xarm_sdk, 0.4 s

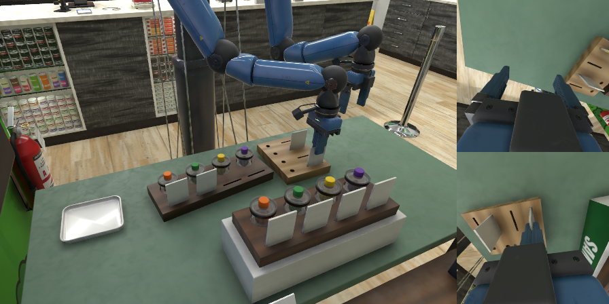R 518 73 948, 0 0 -100, 98 -19 0, 4. L 455 296 1012, 0 0 -100, 0 -100 0, 94. Base. Camera 1001 -597 1466, -68 47 -56, 56 83 1
right.set_servo_cartesian([517.9, 73.3, 947.6, -179.8, -0.1, 79.3])
right.set_gripper_position(33)
left.set_servo_cartesian([455.5, 296.2, 1011.7, -180.0, 0.0, 0.0])
left.set_gripper_position(850)
base.move(0.0, 0.0, 0.0)

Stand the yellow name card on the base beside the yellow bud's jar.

right.set_servo_cartesian([518.1, 72.4, 962.2, -179.8, -0.1, 79.3])
right.set_gripper_position(0)
left.set_servo_cartesian([455.4, 296.1, 1011.8, -180.0, 0.0, 0.0])
base.move(0.0, -0.1, 0.0)
